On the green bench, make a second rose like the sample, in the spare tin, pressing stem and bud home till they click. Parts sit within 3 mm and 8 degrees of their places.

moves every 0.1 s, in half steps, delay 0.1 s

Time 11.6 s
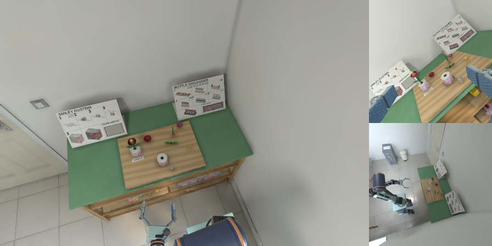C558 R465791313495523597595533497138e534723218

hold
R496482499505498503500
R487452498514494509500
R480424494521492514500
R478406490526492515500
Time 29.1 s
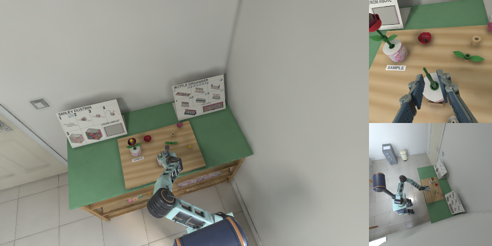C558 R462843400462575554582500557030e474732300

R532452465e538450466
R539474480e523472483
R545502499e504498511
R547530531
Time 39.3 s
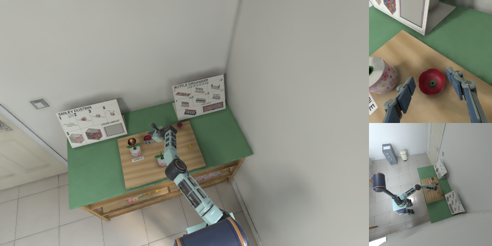C558 R431866446436573521532501595070e486778351

R500504500
hold
R500500500500500500481
hold
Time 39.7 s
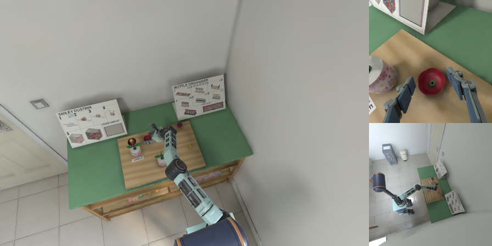C558 R431867446436573522532501595070e487779352

hold
hold
hold
hold
R502488498
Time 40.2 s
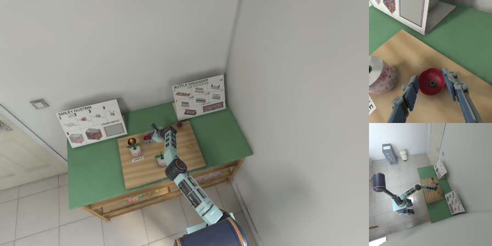C558 R431867446436573522532501595052e487779352

R503464493e489472484
R507436482e481450475
R514420469
R522414457
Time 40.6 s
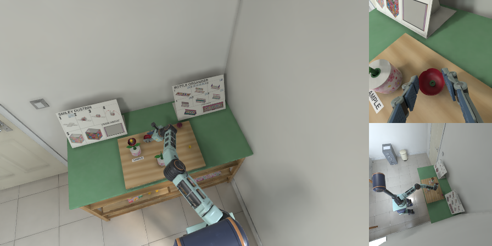C558 R432859444436573522532500595051e484773349

R526418448
R531420443e489414445
R537424439e492420442
R540428435e501420443
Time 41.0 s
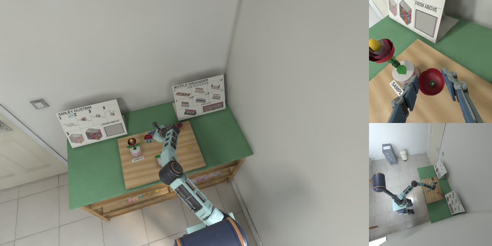C558 R437841434435573522533500594051e481753338

R544434434e509422443
R549438431e515424442
R551446430e521430445
R555456432e526436448
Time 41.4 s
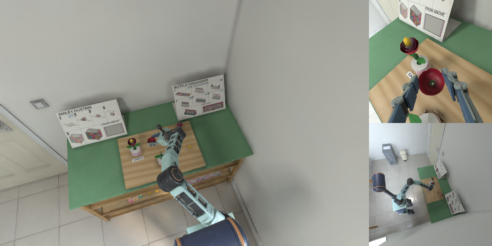C558 R446826419435573523533500594051e482736325

R560470433e527444454
R554488446
R541508463
R523516481
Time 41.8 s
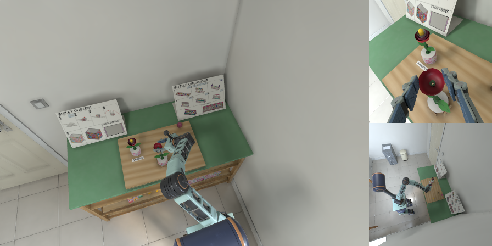C558 R458819404435573522533500594051e488723315

R509510494
hold
R500500500500500498500
hold
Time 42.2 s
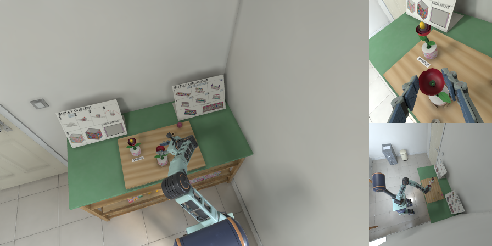C558 R461821402435573522533501595051e489722315

hold
R500506502
R500512502
R500516500
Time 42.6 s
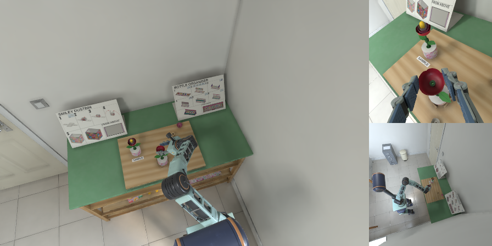C558 R461821402436573522533501595051e489723315

R500518500
R500526500
R500532500e486520513
R500528500e486520511
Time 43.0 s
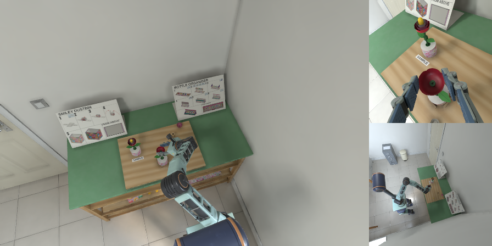C558 R461826402436573522533501595051e487725317

R500518500
R500510500
hold
hold
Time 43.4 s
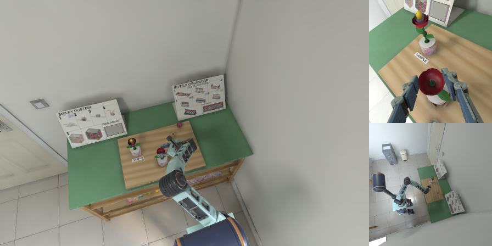C558 R461830402436573522533501595051e485728318

R500500500500500500512
hold
R500500500
hold
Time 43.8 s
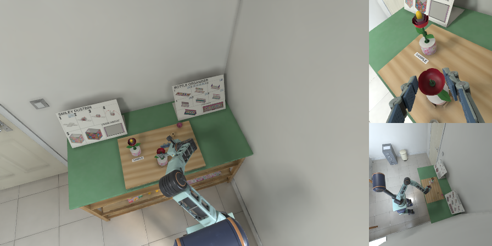C558 R461830402436573522533501595062e485728318

R500496500
R493478504
R486460511
R489458527500502500500
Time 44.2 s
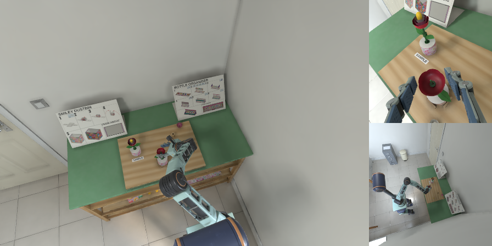C558 R461828402435573522533501595064e486727318

R499470545500506500500
R512494569500514500500e493524528
R521514585500522500500e490538541
R528528588500526500500e493540546
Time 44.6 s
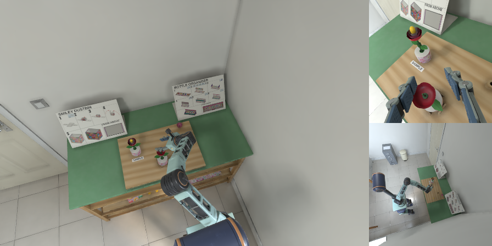C558 R461822412437574525538501593064e487727320

R534536589500530500500e493542546
R536542589502532502500e493546544
R538546584502532502500e494548540
R541548581502534500500
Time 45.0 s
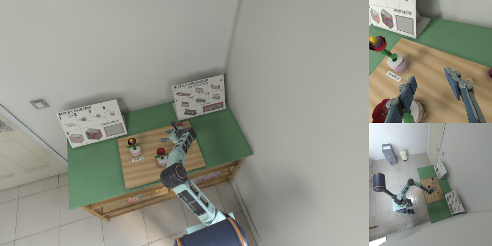C558 R468829431444574537556501583064e486737331

R541550579502534500500
R541550579502534500500
R543552581502532500492e502558540
R544552577502528500500e506560542
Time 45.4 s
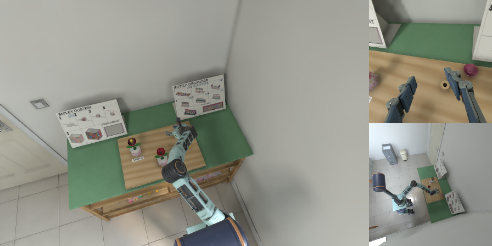C558 R477840449455574550575501566064e486748340

R546554574502526500500e515558544
R545552572502520500500e524560548
R542550567500512500500e530562547
R532540549
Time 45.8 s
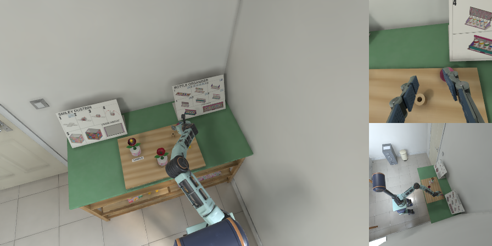C558 R487852466465574558586500552056e490761350

R522528530
R511514514
R503504504
hold
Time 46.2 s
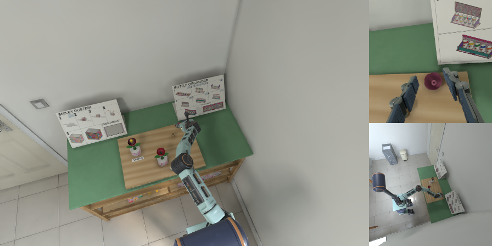C558 R492858473466574558587501550056e495769356

hold
R495516507502492500500
R493532514502486500500
R497538513500490500500
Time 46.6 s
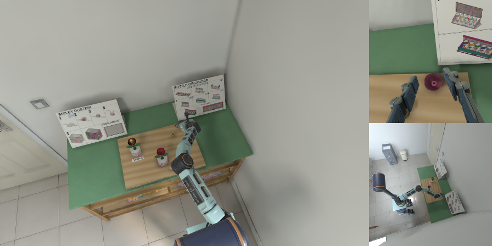C558 R491859474465574558585500552056e496770357

R497528505500494502500
R498514498
R500504498500500500500
R502500500
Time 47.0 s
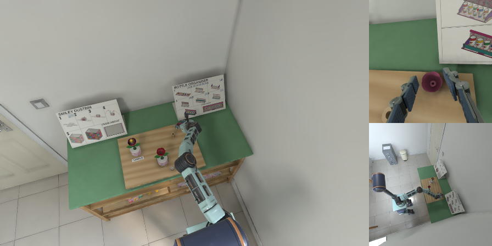C558 R491866476461573556582500557056e499775360

R500500500500500500483
hold
R500500500
hold
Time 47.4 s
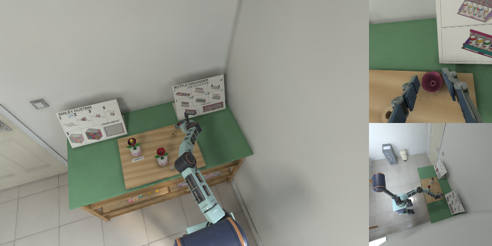C558 R491866475461573556582500557052e499775360

R500496500
R499476496e490488492
R496452489
R489432474
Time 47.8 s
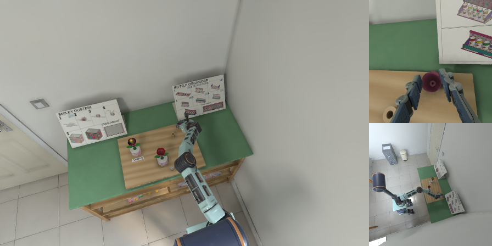C558 R491864475461573556582500557039e498774359

R483426457500498500500
R475428440500488498500e469432457
R472434430498480498500e477436458
R471442426498474500500e488438462
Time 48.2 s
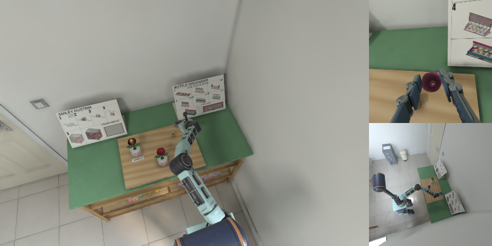C558 R487848466460573555580500560039e492760351

R470446424498470500500e492442463
R467448419498468500500e494444462
R467452417498466500500e496450462
R466454415500466500500
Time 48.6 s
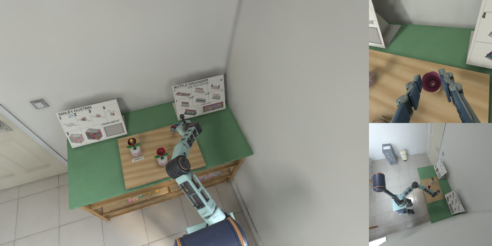C558 R480836450449573545567500575039e490747343

R466456413500466498500
R464458411498466498500
R464462411498468500500e500458459
R466466411498474500500e496462452
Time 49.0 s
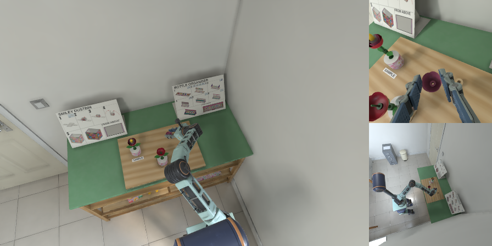C558 R472826431440573532546500589039e490735334

R465470409498480500500e497458445
R466476411498488500500e497458437
R471486420
R477500437
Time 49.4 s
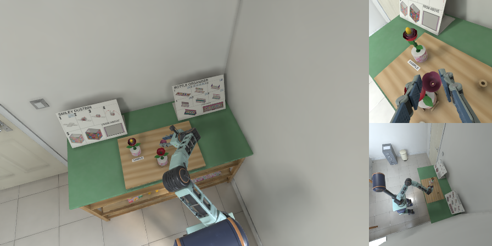C558 R466819414436573523534500594039e489726321

R488510462
R495510485
R499504494
hold
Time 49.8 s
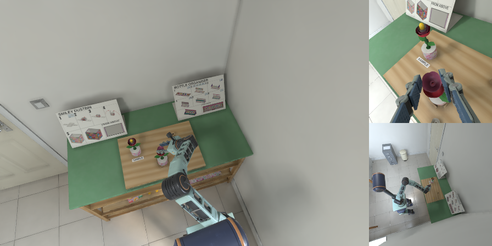C558 R462820402435573522533501594039e489722314

R500500500
hold
R498508502
R498516500
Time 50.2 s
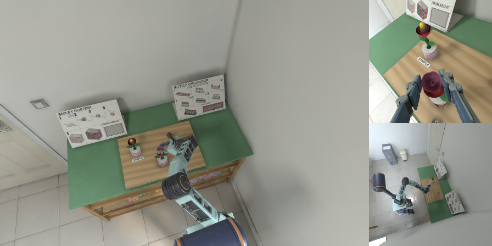C558 R462820402435573522533501594039e489722314

R500524500
R500528500
R500526502e486518511
R500524500
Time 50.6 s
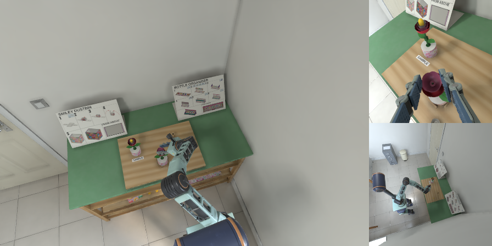C558 R461824402435573522533501594039e488724316

R500514498
hold
hold
R500500500
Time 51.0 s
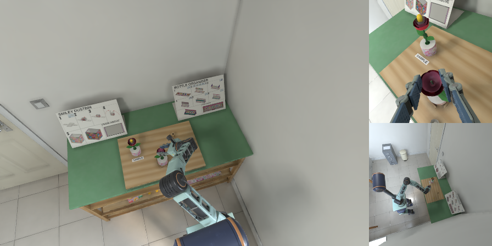C558 R461828402435573522533501594039e486726317

R500500500500500500512
hold
hold
hold
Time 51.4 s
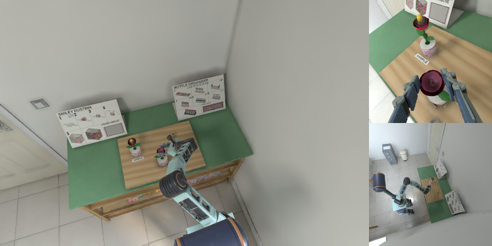C558 R461828402435573522533501594052e486726317

R504502499
R521502492500502498500
R540506484500506498500
R554528475499512496500
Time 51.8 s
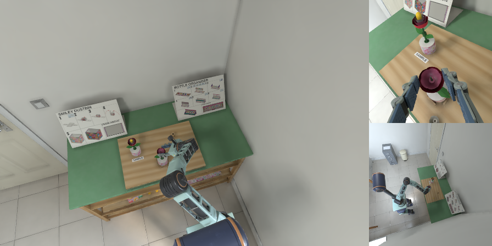C558 R464828401436574522534501594051e487726317

R561554469497518495492e491508498
R552574465496520493500e480522500
R541584463496522493500e472530502
R531588461496522493500e466538503
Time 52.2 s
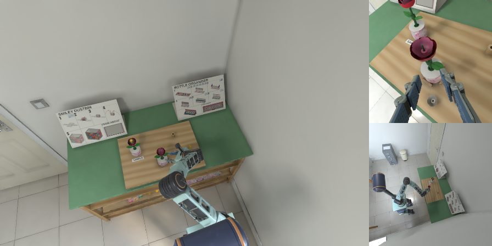C558 R476841393442576529546501589043e485727316

R521584463497520495500e464542501
R512566471497512496500e470538502
R504542479499506496500
R500520490500502498500
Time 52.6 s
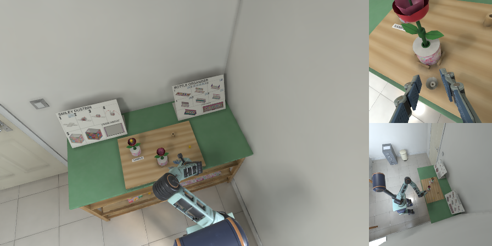C558 R480857386449579535557501582043e478735317

R499506496
hold
hold
R493516506
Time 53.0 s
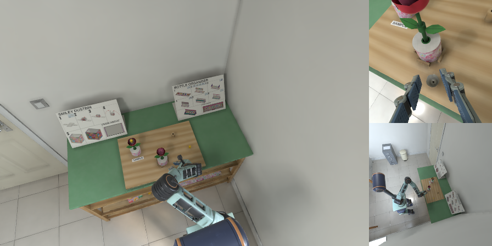C558 R480858385450579535557501582043e477737317

R487532509500498500500
R489534508
R496526503
R502514500
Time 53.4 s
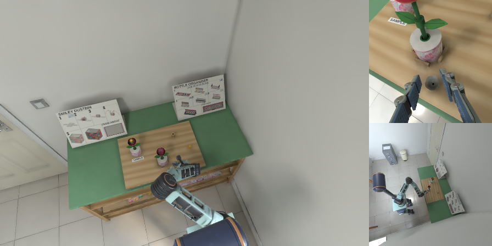C558 R478864387449579534557501582043e475742320

hold
hold
R500498498500500500483
hold
R500500500
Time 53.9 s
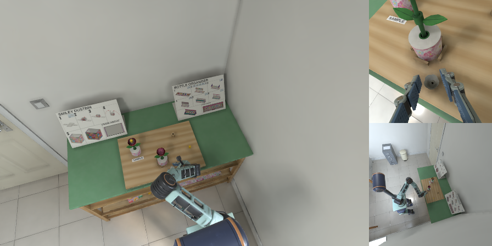C558 R479865386449579534557500582043e474743321

hold
R500496500
R498474500e505480487
R498448500e515456474
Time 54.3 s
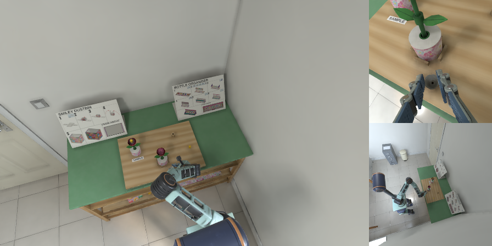C558 R479865386449579534557500582028e475743321

R500422500e532432465
R500404502e546418454
R497398505500494500500e552420455
R491398508500488500500e556428462
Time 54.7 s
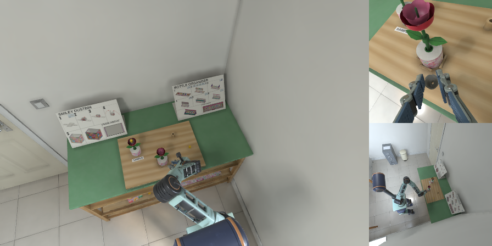C558 R478849387449579534557501582028e481729313

R481400518500482500500e552442473
R472406524500476500500e540462486
R462414534500474500500e524482499
R455426540500476500500e508498511
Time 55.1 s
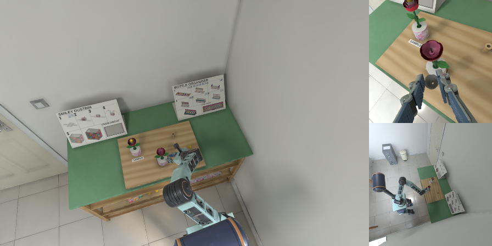C558 R475827390445579527545500589028e492716306

R450454543500484500500
R449486539498490500500
R460510533
R476524521
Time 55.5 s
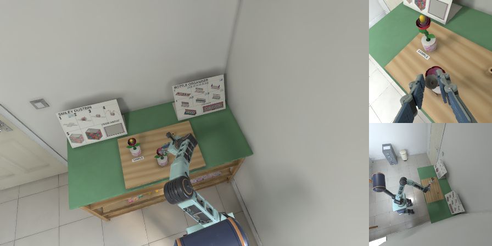C558 R466816398443580520534501594028e491719310

R487518509
hold
hold
hold
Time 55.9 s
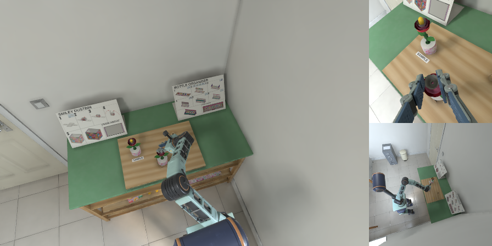C558 R461820402442580519532501595028e489722313

R502508500
R500516500
R500520500
R500520500
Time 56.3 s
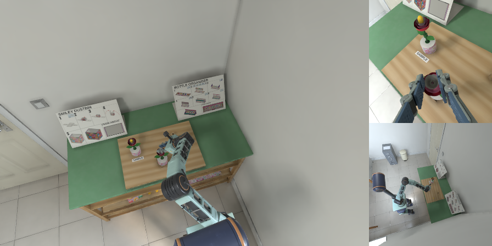C558 R461821402442579519533501595028e488722314

R500520500e491512506
R500518500e491512504
R500510500
hold
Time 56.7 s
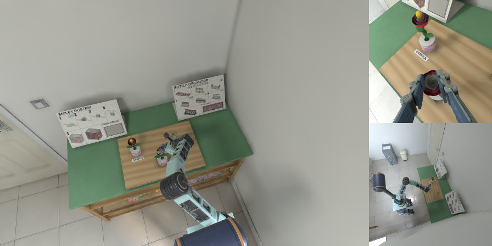C558 R461826402442579519532501595028e487724315

hold
R500502500
R500502500500500500511
R500500500
hold
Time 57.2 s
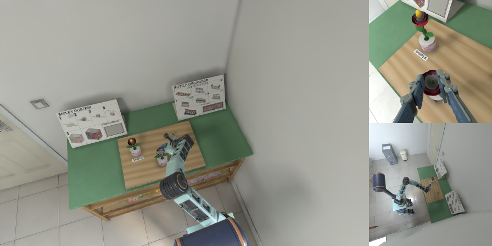C558 R461826402442579519533501595028e487725315

hold
R502498500
R514486497502502500500
R528476498502504500500
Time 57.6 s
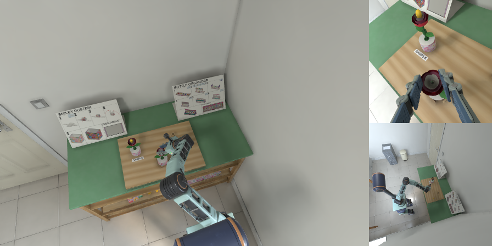C558 R461826402442579519533501595039e487725315

R549484508500510502500
R564502522500518502500e511496512
R574520532500526500500e502508520
R575536536500530500500e500516529
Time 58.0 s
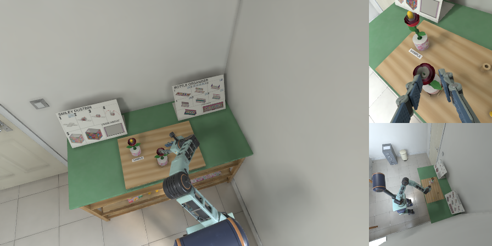C558 R471823404443579525540500592039e490722315

R573546540500532502500e497522535
R569550539500534502495e495528536
R567552537502534500500e491532535
R565556538502534500500e489536535
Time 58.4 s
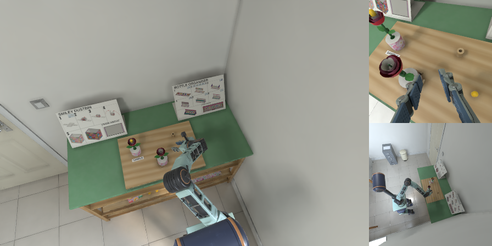C558 R487833412450578537561501579039e490726322

R561560539500534500500e490542539
R561562539500532500500e490546541
R559562537502530500500e492550542
R552556534502526500500e496548540
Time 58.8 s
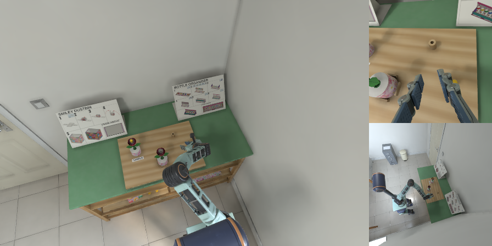C558 R501846420461578549579501562034e488736332

R538542525502518500500e498538531
R526528517500510500500e498528521
R512516508500506500500e498516509
hold
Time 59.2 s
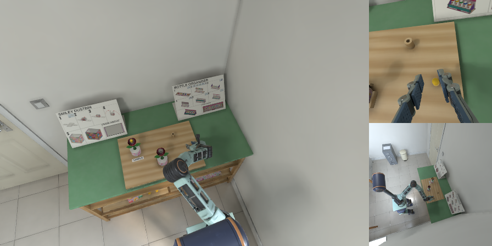C558 R510855426468577555587501550034e487744339

R500498500
hold
hold
hold
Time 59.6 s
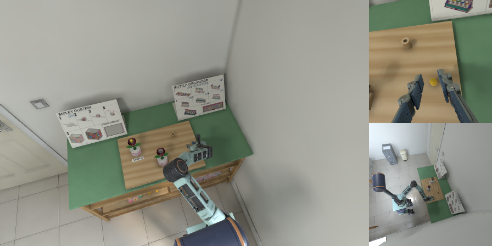C558 R511856426469577555587501549034e487745339

R493514507
R491528514
R492534512
R497532505
